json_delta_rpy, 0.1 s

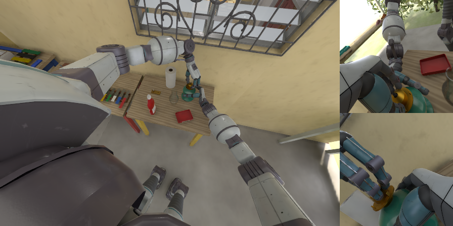R 723 210 84, 1 96 -27, 100 -2 -1, 100, tips 21 -9 153, 30 112 155, 6 110 155. L 719 204 164, 0 0 -100, 31 95 0, 33, tips 21 -28 154, 34 -81 154, 9 -81 155. Base. Camera 131 33 834, 39 24 -89, 52 -85 0

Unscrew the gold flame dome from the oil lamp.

{"right": {"grip": 0.71}, "left": {"grip": 0.15, "thumb": {"thumb_x": 0.5, "thumb_y": -6.5, "thumb_z": -1.5}, "index": {"index_x": -0.1, "index_y": 3.0, "index_z": -1.0}, "middle": {"middle_x": -0.5, "middle_y": 2.8, "middle_z": -1.2}}}
